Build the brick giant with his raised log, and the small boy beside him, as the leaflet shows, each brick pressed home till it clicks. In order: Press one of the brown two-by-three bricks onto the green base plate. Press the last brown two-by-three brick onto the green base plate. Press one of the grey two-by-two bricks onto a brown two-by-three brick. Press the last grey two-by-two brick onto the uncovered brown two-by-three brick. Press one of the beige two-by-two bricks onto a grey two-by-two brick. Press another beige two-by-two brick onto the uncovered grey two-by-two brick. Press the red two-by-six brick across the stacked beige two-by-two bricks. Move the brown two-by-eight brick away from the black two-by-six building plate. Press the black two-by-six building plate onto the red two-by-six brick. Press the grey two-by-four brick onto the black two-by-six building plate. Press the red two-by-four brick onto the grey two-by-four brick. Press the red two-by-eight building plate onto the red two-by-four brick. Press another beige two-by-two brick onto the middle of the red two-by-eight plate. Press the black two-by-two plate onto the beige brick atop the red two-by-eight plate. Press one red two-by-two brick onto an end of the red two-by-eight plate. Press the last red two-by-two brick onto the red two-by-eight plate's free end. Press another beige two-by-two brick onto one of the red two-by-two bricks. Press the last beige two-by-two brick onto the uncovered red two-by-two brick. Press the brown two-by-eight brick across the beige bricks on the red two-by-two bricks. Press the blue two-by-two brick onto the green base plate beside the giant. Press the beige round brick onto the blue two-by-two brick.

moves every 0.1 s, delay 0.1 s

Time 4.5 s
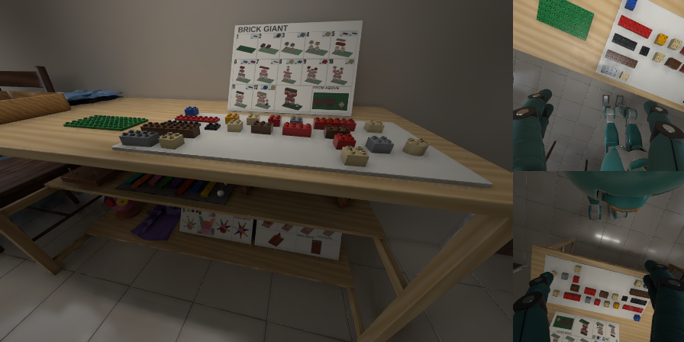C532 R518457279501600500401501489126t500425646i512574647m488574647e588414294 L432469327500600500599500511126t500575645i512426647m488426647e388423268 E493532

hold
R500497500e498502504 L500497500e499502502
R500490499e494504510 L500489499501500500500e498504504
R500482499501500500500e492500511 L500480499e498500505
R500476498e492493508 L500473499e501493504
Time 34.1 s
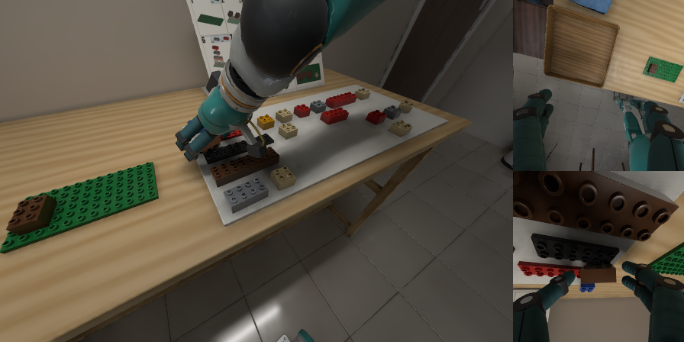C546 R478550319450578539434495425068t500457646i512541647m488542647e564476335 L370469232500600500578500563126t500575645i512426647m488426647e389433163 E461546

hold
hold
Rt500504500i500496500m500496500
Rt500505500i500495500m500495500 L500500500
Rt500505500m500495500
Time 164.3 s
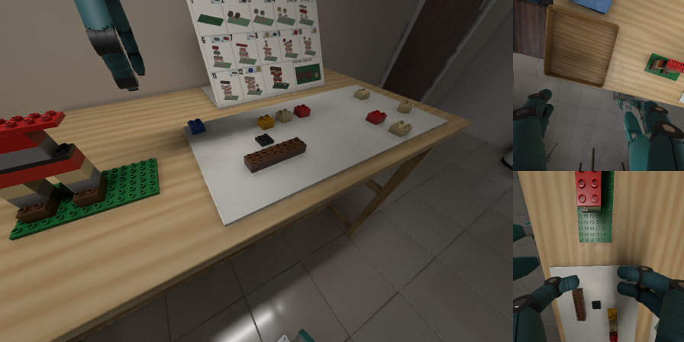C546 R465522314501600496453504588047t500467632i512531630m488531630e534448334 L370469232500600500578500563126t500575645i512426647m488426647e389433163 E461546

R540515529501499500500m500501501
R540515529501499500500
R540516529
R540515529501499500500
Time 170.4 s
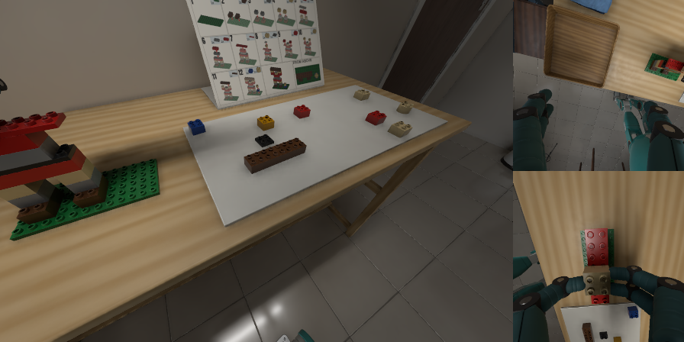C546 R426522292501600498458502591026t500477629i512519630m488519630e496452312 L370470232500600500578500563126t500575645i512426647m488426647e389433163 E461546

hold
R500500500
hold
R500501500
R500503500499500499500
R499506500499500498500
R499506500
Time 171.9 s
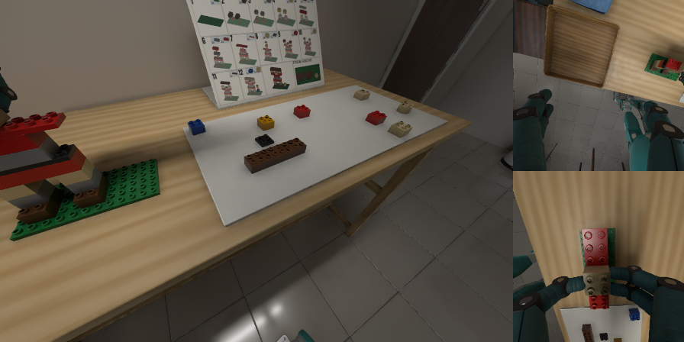C546 R426525292503600498458504591026t500477629i512519630m488519630e495454311 L370470232500600500578500563126t500575645i512426647m488426647e389433163 E461546

R500507500
R501509501
R501509501
hold
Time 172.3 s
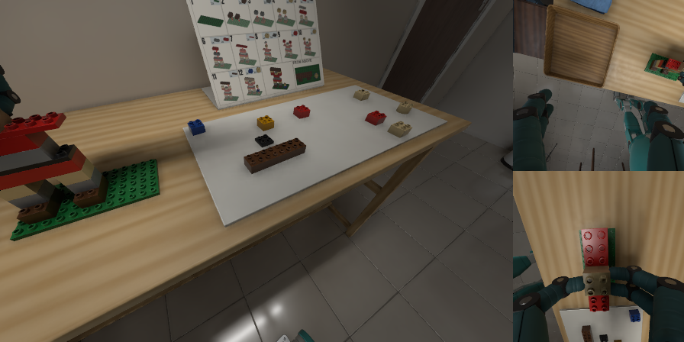C546 R426526293503600498458503591026t500477629i512519630m488519630e495455311 L370470232500600500578500563126t500575645i512426647m488426647e389433163 E461546

R501507501
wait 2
R500503500t500509496i500493498m500493497
R500500500t500501500i500499500m500499500
R500499500t500498500i500501500m500501500
R500498500t500497500i500503500m500502500
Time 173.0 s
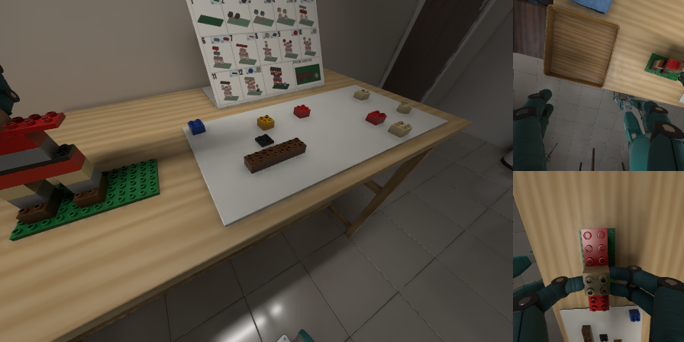C546 R426525292503600498458503591028t500475629i512520630m488520630e495455311 L370470232500600500578500563126t500575645i512426647m488426647e389433163 E461546

R500492499t500497500i500504500m500503500
R501485500500499500500t500495500i500507500m500507500
R505480502500493500500t500497500
R511478505500486500500t500499500
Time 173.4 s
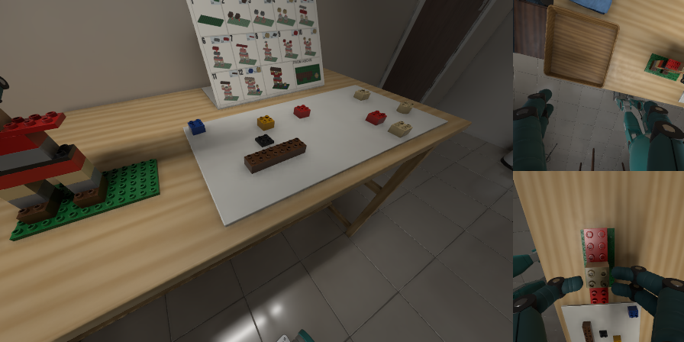C546 R427520293503600498454503589039t500470629i512526630m488526630e496452312 L370469232500600500578500563126t500575645i512426647m488426647e389433163 E461546

R521483510500482501500e519486518
R530491515500481500500e527489523
R535498517500482500500e531495525
R535500516499482500500e533498523
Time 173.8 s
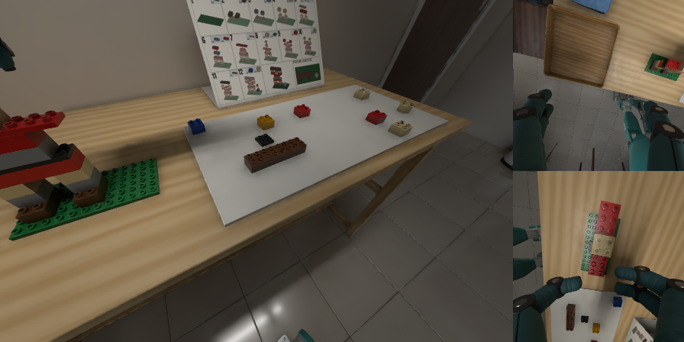C546 R437514297503600499434503575041t500471629i512528630m488528630e504447318 L370469232500600500578500563126t500575645i512426647m488426647e389433163 E461546

R535506516499481500500e532501521
R534509516500481500500
R534514516500481499500
R532515516500481500500
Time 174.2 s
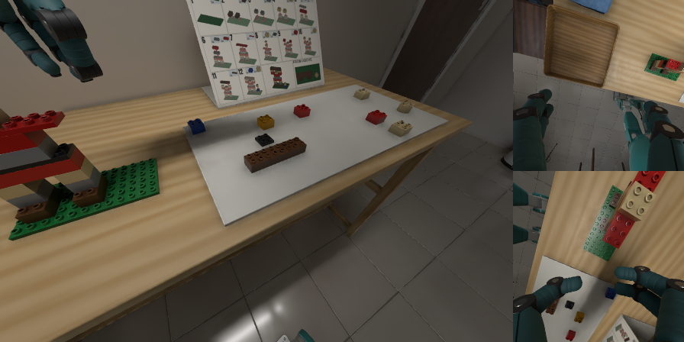C546 R452517304502600499415502553041t500471629i512528630m488528630e518447328 L370469232500600500578500563126t500575645i512426647m488426647e389433163 E461546

R532517515500481500500
R532517515500481500500
R532517515500482500500
R532517515500482500500
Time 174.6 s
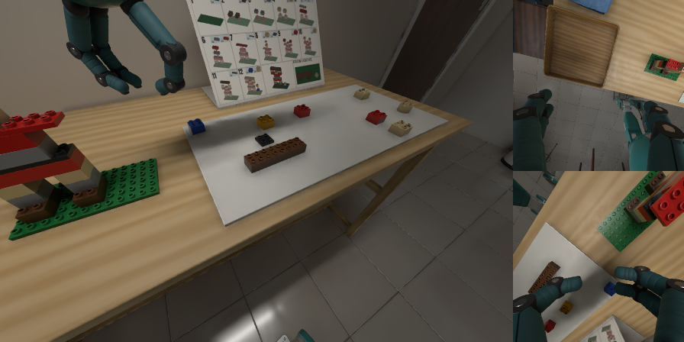C546 R468525312501600500403501523041t500471629i512528630m488528630e536451335 L370469232500600500578500563126t500575645i512426647m488426647e389433163 E461546

R533517516500481500500e531502506
R533517516500481500500
R532516515500481500500
R532516515500481500500
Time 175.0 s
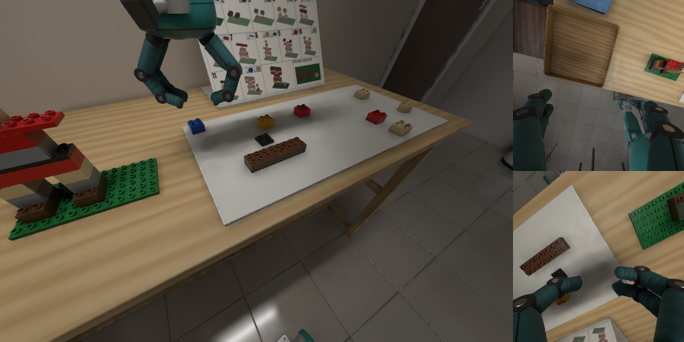C546 R483532318501600500400501494041t500471629i512528630m488528630e551453337 L370469232500600500578500563126t500575645i512426647m488426647e389433163 E461546

R532517516500482500500
R533517515500482500500
R532517515500481500500
R531517515500481500500
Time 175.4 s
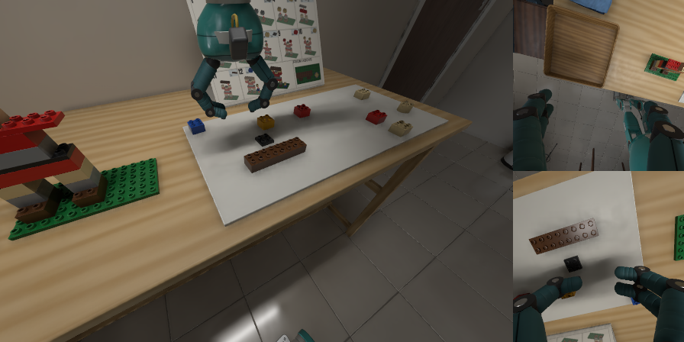C546 R497540325500600500406500466041t500471629i512528630m488528630e565454337 L370469232500600500578500563126t500575645i512426647m488426647e389433163 E461546

R525518512500484500500
R517518508500488500500
R509516504500494500500
R504512502e499502500
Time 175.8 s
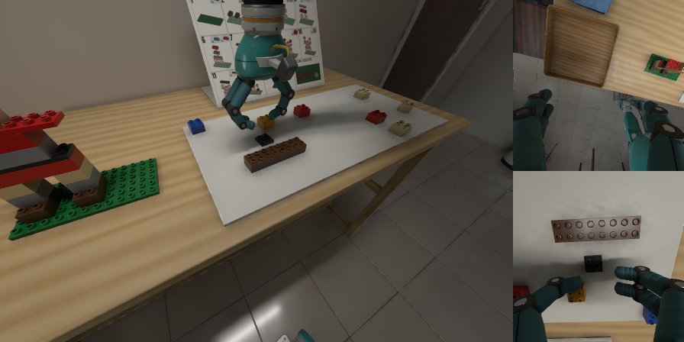C546 R505547329500600500413500450041t500471629i512528630m488528630e571456336 L370469232500600500578500563126t500575645i512426647m488426647e389433163 E461546

R501507500
hold
R500500500
hold
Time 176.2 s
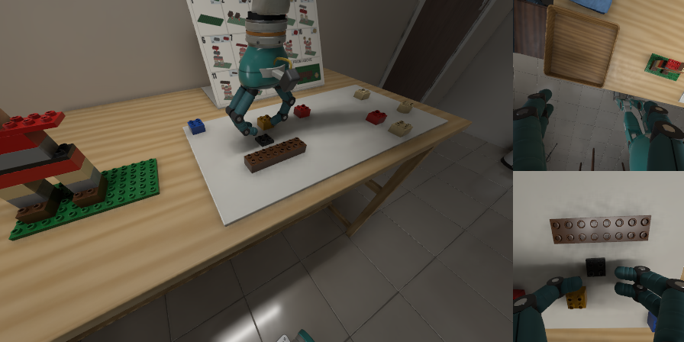C546 R505549329500600500414500450041t500471629i512528630m488528630e571457336 L370469232500600500578500563126t500575645i512426647m488426647e389433163 E461546

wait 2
R501510500500499500500
R502520500
R502521500
R500515500
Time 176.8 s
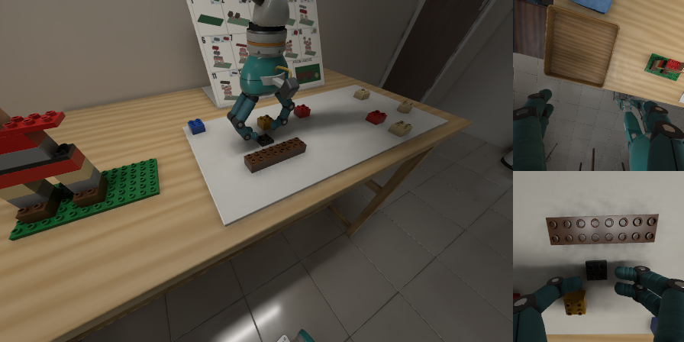C546 R506554329500600500414500449041t500471629i512528630m488528630e570460336 L370469232500600500578500563126t500575645i512426647m488426647e389433163 E461546

R500509500
R500505500
hold
Rt500500501i500500501m500500501
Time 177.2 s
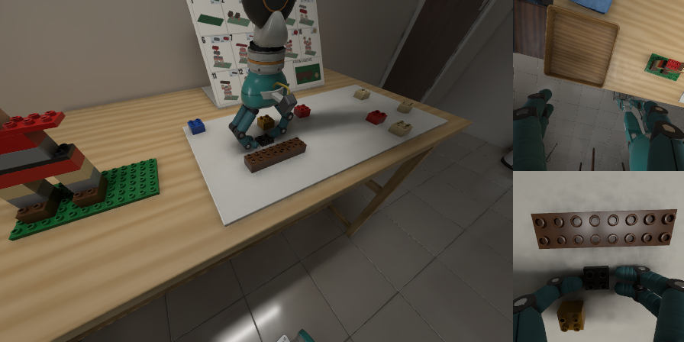C546 R506558329500600500414500449040t500471629i512528630m488528630e569462336 L370469232500600500578500563126t500575645i512426647m488426647e389433163 E461546

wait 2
Rt500505501i500497501m500496501
Rt500505500i500495500
Rt500505500m500495500
Ri500495500m500495500
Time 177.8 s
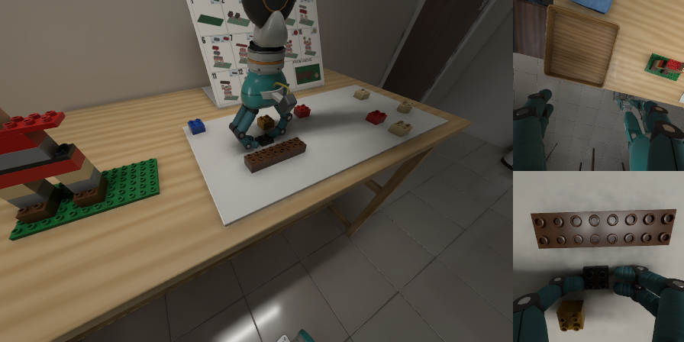C546 R506558329500600500414500449035t500474630i512526630m488525631e569462336 L370469232500600500578500563126t500575645i512426647m488426647e389433163 E461546

Rt500502500i500495500m500495500
Rt500502500m500495500
Rt500499500i500499500m500499500
Rt500503498i500497499m500497499
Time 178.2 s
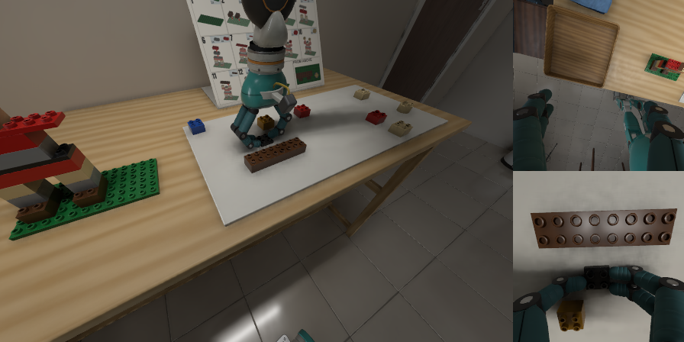C546 R506558329500600500414500449028t500475629i512521630m488521630e569462336 L370469232500600500578500563126t500575645i512426647m488426647e389433163 E461546

Rt500508496i500494497m500494497
Rt500509496i500493497m500493497
Rt500510496i500492497m500491497
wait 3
R501498499
R501494499500501500500
R500487500500507500500
